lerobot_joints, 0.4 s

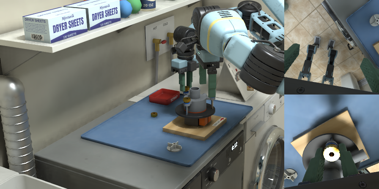R joints 0 110 24 111 -75 81 -96, 420 -442 155, 0 0 -100, -82 -57 0, 26. L joints 141 9 -84 87 -65 100 -99, 431 -21 306, 0 0 -100, 0 -100 0, 110. Torso joints 419. Base. Camera 735 1301 794, -8 -93 -35, -99 10 -5
{"right_j1.pos": 0.0, "right_j2.pos": 109.6, "right_j3.pos": 24.1, "right_j4.pos": 111.3, "right_j5.pos": -74.6, "right_j6.pos": 81.2, "right_j7.pos": -96.3, "right_grip.pos": 24, "left_j1.pos": 140.8, "left_j2.pos": 8.6, "left_j3.pos": -84.4, "left_j4.pos": 86.6, "left_j5.pos": -65.1, "left_j6.pos": 100.2, "left_j7.pos": -98.5, "left_grip.pos": 100, "t1.pos": 418.7, "forward.pos": 0.0, "left.pos": 0.0, "turn_left.pos": 0.0}

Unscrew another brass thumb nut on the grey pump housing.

{"right_j1.pos": -1.6, "right_j2.pos": 109.0, "right_j3.pos": 26.1, "right_j4.pos": 111.2, "right_j5.pos": -75.2, "right_j6.pos": 82.2, "right_j7.pos": -114.4, "right_grip.pos": 38, "left_j1.pos": 140.7, "left_j2.pos": 8.6, "left_j3.pos": -84.5, "left_j4.pos": 86.6, "left_j5.pos": -65.1, "left_j6.pos": 100.1, "left_j7.pos": -98.6, "left_grip.pos": 100, "t1.pos": 419.2, "forward.pos": 0.0, "left.pos": 0.1, "turn_left.pos": 0.0}
